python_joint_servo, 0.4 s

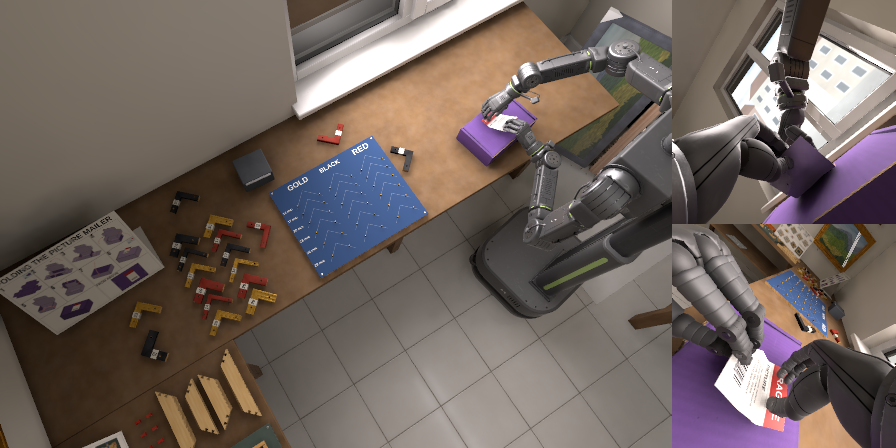R joints 70 24 -93 78 91 -42 -28, 535 7 852, 0 0 -100, 24 97 -1, 26, tips 13 20 105, 18 58 105, 3 59 105, -10 59 103, -23 61 92. L joints 2 13 -56 100 89 57 -85, 466 4 881, 88 0 -47, -47 0 -88, 0, tips 14 -40 103, 18 -46 105, 4 -45 105, -9 -37 100, -23 -43 92. Torso joints 749. Base. Camera 186 1092 2444, 25 -21 -95, -66 -76 -1
right.servo_j([1.227, 0.419, -1.619, 1.369, 1.591, -0.737, -0.497])
right.gripper.move(0.026)
right.move_thumb(0.013, 0.020, 0.105)
right.move_index(0.018, 0.058, 0.105)
right.move_middle(0.003, 0.059, 0.105)
right.move_ring(-0.010, 0.059, 0.103)
right.move_little(-0.023, 0.061, 0.092)
left.servo_j([0.041, 0.229, -0.976, 1.748, 1.546, 0.997, -1.477])
left.gripper.move(0.000)
left.move_thumb(0.014, -0.040, 0.103)
left.move_index(0.018, -0.046, 0.105)
left.move_middle(0.004, -0.045, 0.105)
left.move_ring(-0.009, -0.037, 0.100)
left.move_little(-0.023, -0.043, 0.092)
torso.move(0.749)
base.move(0.000, 0.000, 0.000)

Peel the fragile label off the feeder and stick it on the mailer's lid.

right.servo_j([1.206, 0.408, -1.617, 1.342, 1.590, -0.727, -0.519])
right.move_thumb(0.012, 0.021, 0.104)
right.move_middle(0.003, 0.058, 0.105)
left.servo_j([0.043, 0.228, -0.974, 1.745, 1.550, 0.995, -1.477])
left.move_thumb(0.015, -0.069, 0.083)
left.move_index(0.016, -0.019, 0.087)
left.move_middle(0.004, -0.030, 0.095)
left.move_ring(-0.009, -0.036, 0.100)
